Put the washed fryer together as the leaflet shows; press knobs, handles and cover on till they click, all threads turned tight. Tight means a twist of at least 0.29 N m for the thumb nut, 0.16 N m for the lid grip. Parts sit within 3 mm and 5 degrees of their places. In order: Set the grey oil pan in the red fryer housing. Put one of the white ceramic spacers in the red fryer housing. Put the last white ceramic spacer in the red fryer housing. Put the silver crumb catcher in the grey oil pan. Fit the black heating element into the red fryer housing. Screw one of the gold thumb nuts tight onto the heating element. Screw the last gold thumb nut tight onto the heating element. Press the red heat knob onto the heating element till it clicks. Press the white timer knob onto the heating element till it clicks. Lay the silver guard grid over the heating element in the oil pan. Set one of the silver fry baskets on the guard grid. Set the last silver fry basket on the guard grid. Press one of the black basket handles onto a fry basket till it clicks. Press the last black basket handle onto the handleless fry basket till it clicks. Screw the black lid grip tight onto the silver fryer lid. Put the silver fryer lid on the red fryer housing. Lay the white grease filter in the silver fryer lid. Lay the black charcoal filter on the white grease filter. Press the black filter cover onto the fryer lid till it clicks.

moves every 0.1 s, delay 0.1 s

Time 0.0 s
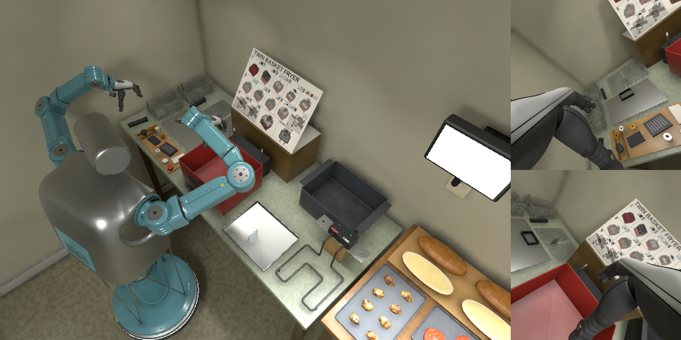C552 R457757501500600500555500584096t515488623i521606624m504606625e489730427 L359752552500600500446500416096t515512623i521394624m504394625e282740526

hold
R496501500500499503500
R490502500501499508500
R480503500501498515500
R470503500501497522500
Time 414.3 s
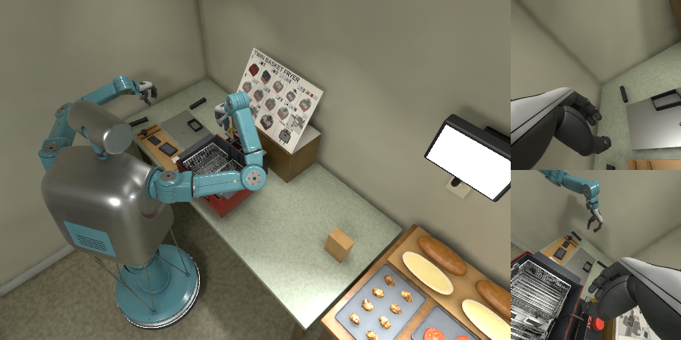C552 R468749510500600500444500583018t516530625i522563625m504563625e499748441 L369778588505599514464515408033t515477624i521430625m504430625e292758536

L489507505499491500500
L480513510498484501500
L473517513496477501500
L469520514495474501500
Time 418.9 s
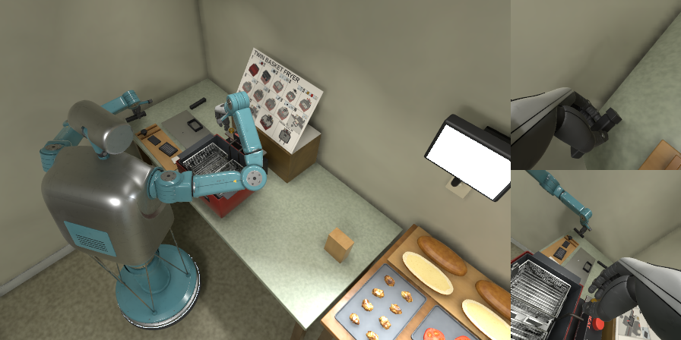C552 R468749510500600500444500583018t516530625i522563625m504563625e499748441 L338818602500600500551500414015t515468624i521437625m504437625e295773533

L502495500t502475490i499517494m500509496
L505487500t503474489i499517493
L511474500t503472488i499519492m500511495e507486506
L517461500t503471487i499520492e512479508
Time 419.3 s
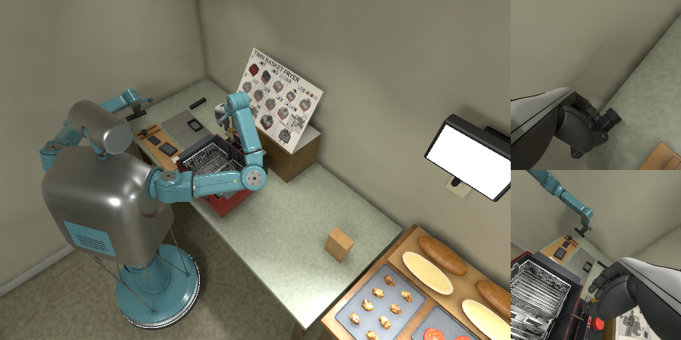C552 R468749510500600500444500583018t516530625i522563625m504563625e499748441 L339815602500600500551500414015t515468624i521438625m504437625e296772533

L522452500t503470487e518476509
L524450499t503469486e522475508
L525449499i500521491m500511495e524473507
L524448499
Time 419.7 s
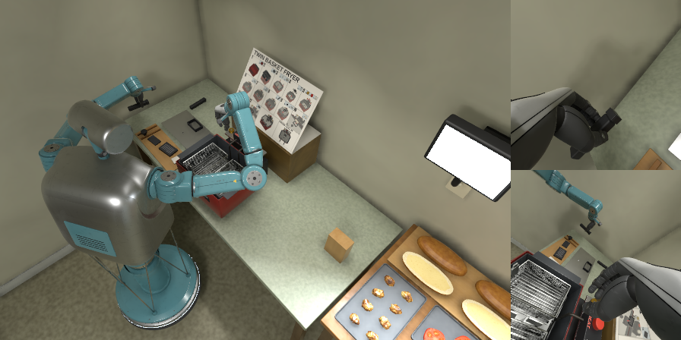C552 R468749510500600500444500583018t516530625i522563625m504563625e499748441 L349795602500600500551500414015t515468624i519438625m504438625e303762537

L525450499500501501500
L526451499
L520462499
L510481499t503470487i502520492
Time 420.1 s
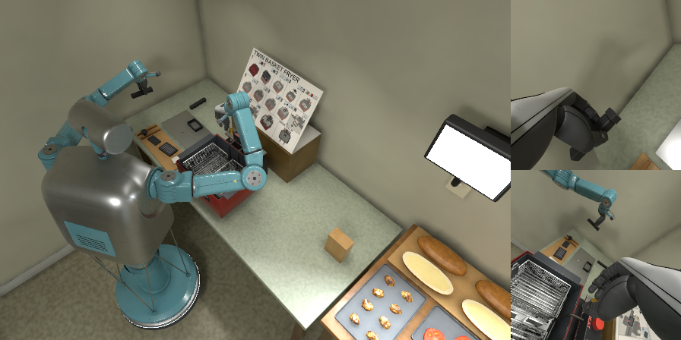C552 R468749510500600500444500583018t516530625i522563625m504563625e499748441 L359773602499600500550500413015t515468624i518438625m503438624e315750538

hold
hold
hold
Lt503472488i499518493m501510496 B499499500
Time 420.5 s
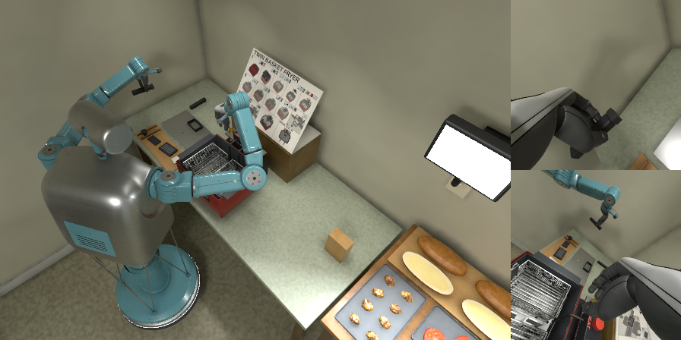C552 R468749510500600500444500583018t516530625i522563625m504563625e499748441 L360771602499600500550500413015t515468624i521438625m504438624e318747538

B496495501
B491489503
B486483505
B481478507
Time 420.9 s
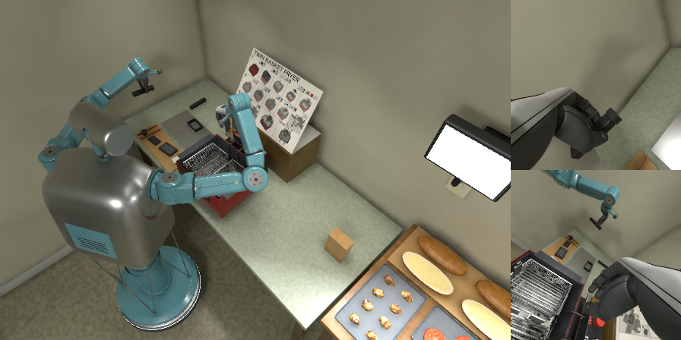C552 R469749507500600500443500582018t516530625i522563625m504563625e500748439 L362771599499600500551500414015t515468624i520438625m504438625e319747535

Lt502473489 B477473508
B474468509
B470463510
B467459512
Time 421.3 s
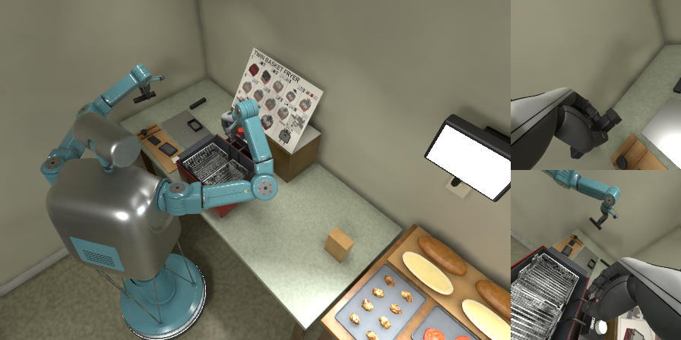C552 R476749496500600500441500581018t516530625i522563625m504563625e508748430 L366771585499600500553500415015t515468624i520438625m504438625e325747522

B464456513
B461453514
B459450514
B457448515
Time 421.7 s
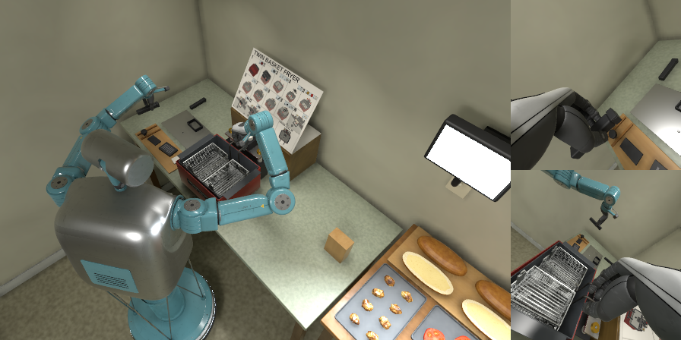C552 R488749480500600500438500579018t516530625i522563625m504563625e522748415 L375771564499600500556500417015t515468624i520438625m504438625e336747500

B456446515
B455445516
B455445516
B456445516
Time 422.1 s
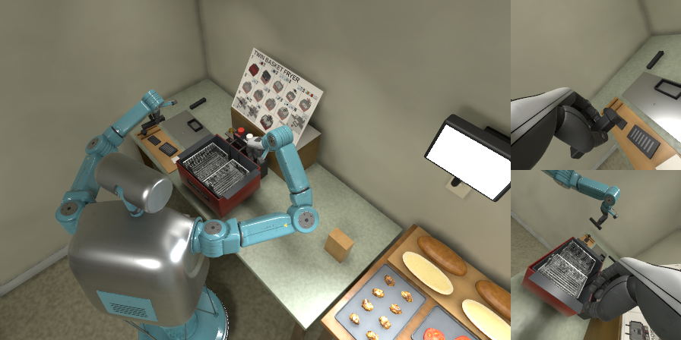C552 R504749461500600500434500576018t516530625i522563625m504563625e540748398 L386771539499600500560500420015t515468624i520438625m504438625e350747474

B456446515
B457448515
B459450514
B461452514
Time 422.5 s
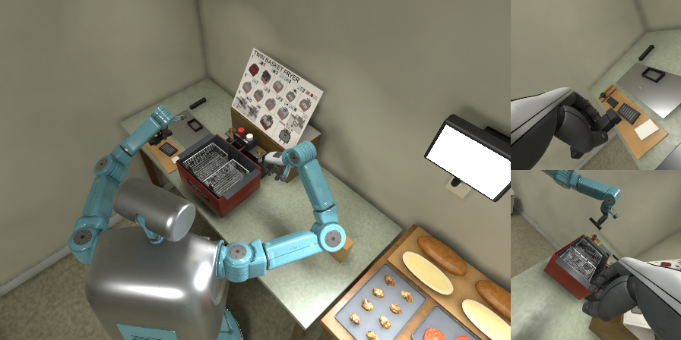C552 R519749442500600500431500572018t516530625i522563625m504563625e559748381 L398771515499600500564500423015t515468624i520438625m504438625e365747448

B464456513
B467459512
B470463510
B473468509
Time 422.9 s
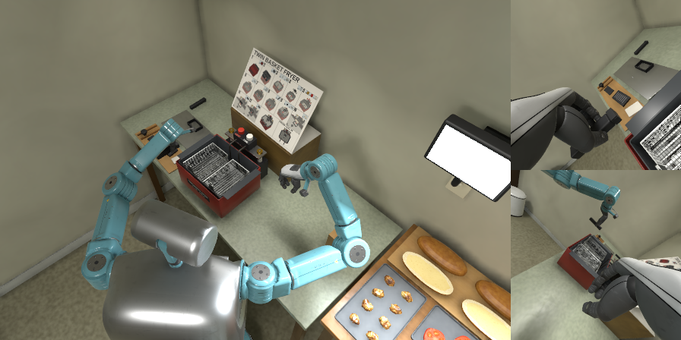C552 R533749428500600500428500570018t516530625i522563625m504563625e575748368 L409771496499600500567500426015t515468624i520438625m504438625e379747428

B477473508
B482478507
B486483505
B491489503
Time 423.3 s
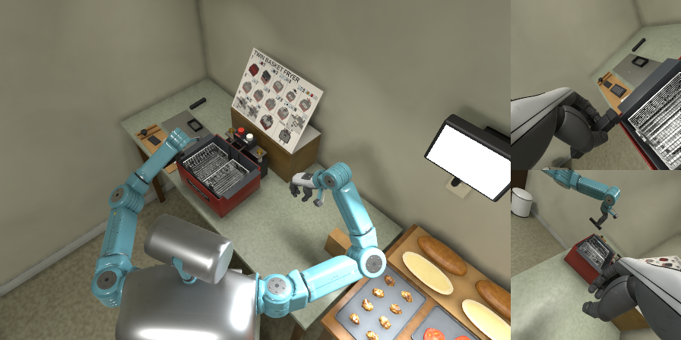C552 R541749420500600500427500568018t516530625i522563625m504563625e586748361 L416771485499600500568500427015t515468624i520438625m504438625e388747415

B496495501
hold
hold
hold
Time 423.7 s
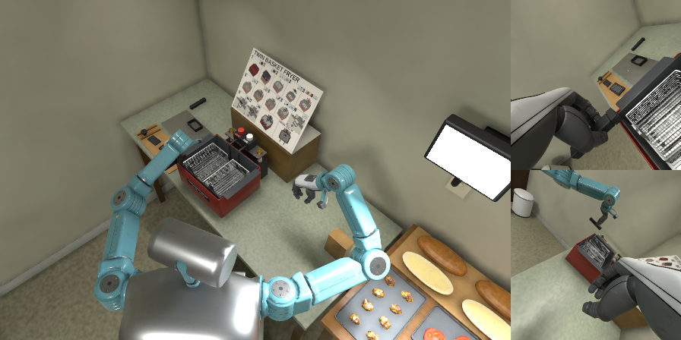C552 R543749419500600500426500568018t516530625i522563625m504563625e589748359 L417771484499600500569500427015t515468624i520438625m504438625e391747412

hold
hold
hold
L503504499
L507508498500501500500
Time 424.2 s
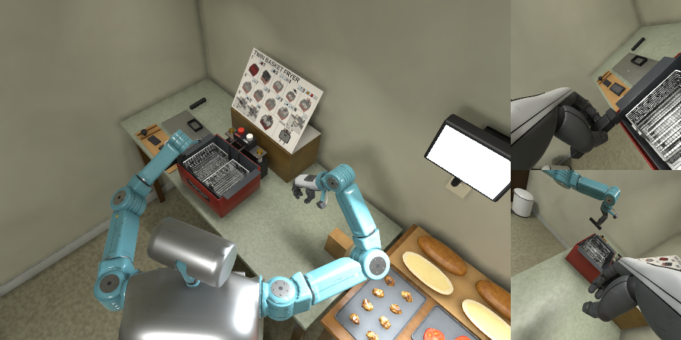C552 R543749419500600500426500568018t516530625i522563625m504563625e589748359 L417771484499600500569500427015t515468624i520438625m504438625e391747412

L510516498
L510521498500501500500
L507515499
L503506500
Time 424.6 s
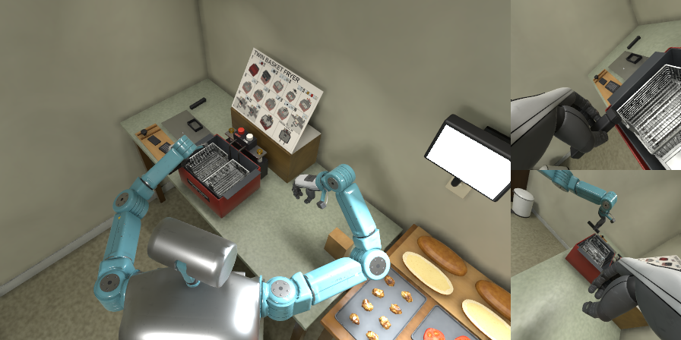C552 R543749419500600500426500568018t516530625i522563625m504563625e589748359 L421778483499600499568500426015t515468624i520438625m504438625e391750412

hold
hold
L499500500
L499500501501500501500
L499504501
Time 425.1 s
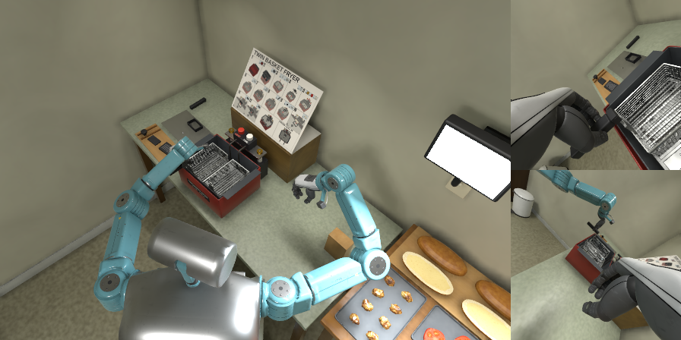C552 R543749419500600500426500568018t516530625i522563625m504563625e589748359 L421779483499600500568500426015t515468624i520438625m504438625e392751412

L500508500
L500510500
L500510500
L500510500
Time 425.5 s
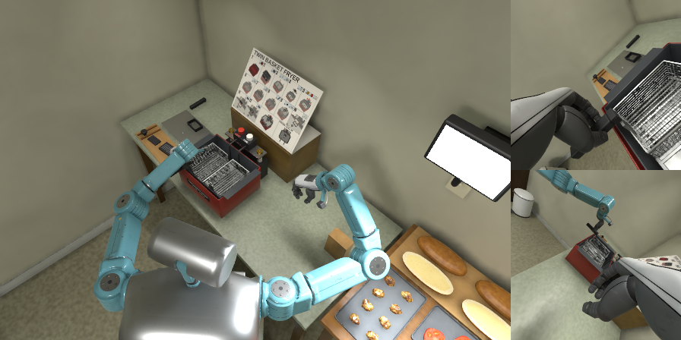C552 R543749419500600500426500568018t516530625i522563625m504563625e589748359 L421782483498600500568501426015t515468624i520438625m504438625e391753412

L500510500
L500506500
L500502500
hold
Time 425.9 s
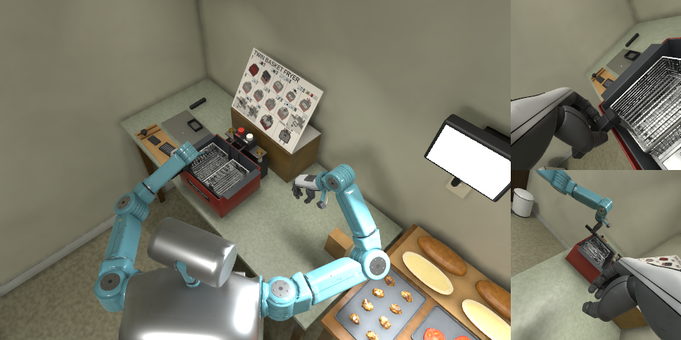C552 R543749419500600500426500568018t516530625i522563625m504563625e589748359 L421785483498600501568502426015t515468624i520438625m504438625e391755411

hold
L500501500t502474490i500517494m500511495
L500502500
hold
